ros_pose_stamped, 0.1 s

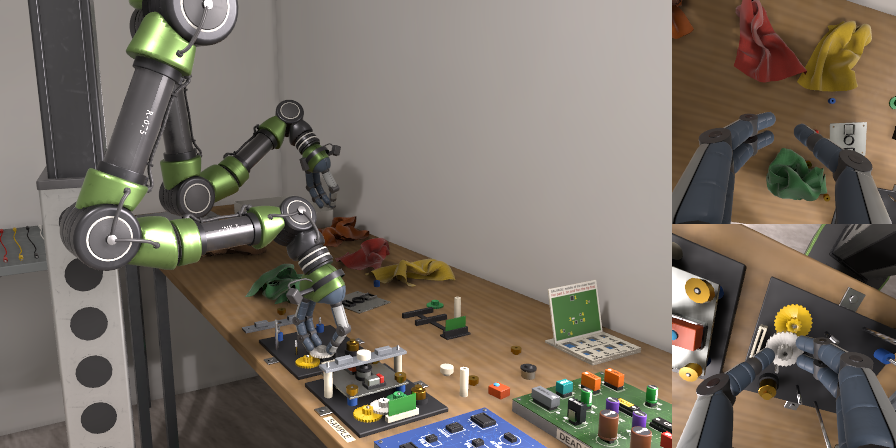R 285 -225 840, -1 2 -100, -57 82 3, 23, tips 0 -19 146, 12 21 147, -12 21 147. L 467 289 1005, 27 5 -96, 29 -96 3, 20, tips 0 20 146, 12 -18 147, -12 -18 147. Base. Camera -59 -1327 1330, 31 92 -22, 95 -32 -2
right_pose: {position: {x: 0.2849, y: -0.2247, z: 0.8400}, orientation: {x: 0.301, y: -0.953, z: -0.014, w: 0.002}}
right_gripper: {position: 0.0228}
right_thumb: {thumb_x: 0.0000, thumb_y: -0.0188, thumb_z: 0.1455}
right_index: {index_x: 0.0115, index_y: 0.0214, index_z: 0.1472}
right_middle: {middle_x: -0.0115, middle_y: 0.0209, middle_z: 0.1469}
left_pose: {position: {x: 0.4671, y: 0.2891, z: 1.0050}, orientation: {x: -0.979, y: -0.146, z: -0.140, w: 0.005}}
left_gripper: {position: 0.0205}
left_thumb: {thumb_x: 0.0000, thumb_y: 0.0197, thumb_z: 0.1458}
left_index: {index_x: 0.0115, index_y: -0.0179, index_z: 0.1470}
left_middle: {middle_x: -0.0115, middle_y: -0.0179, middle_z: 0.1470}
base: {forward: 0.0000, left: 0.0000, turn_left: 0.000}

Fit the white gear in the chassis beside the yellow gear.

right_pose: {position: {x: 0.2851, y: -0.2241, z: 0.8374}, orientation: {x: 0.301, y: -0.953, z: -0.013, w: 0.002}}
right_gripper: {position: 0.0080}
right_thumb: {thumb_x: 0.0000, thumb_y: -0.0030, thumb_z: 0.1391}
right_index: {index_x: 0.0115, index_y: 0.0081, index_z: 0.1427}
right_middle: {middle_x: -0.0115, middle_y: 0.0079, middle_z: 0.1428}
left_pose: {position: {x: 0.4671, y: 0.2891, z: 1.0050}, orientation: {x: -0.979, y: -0.146, z: -0.140, w: 0.004}}
left_gripper: {position: 0.0203}
left_thumb: {thumb_x: 0.0000, thumb_y: 0.0194, thumb_z: 0.1457}
left_index: {index_x: 0.0115, index_y: -0.0178, index_z: 0.1470}
left_middle: {middle_x: -0.0115, middle_y: -0.0180, middle_z: 0.1470}
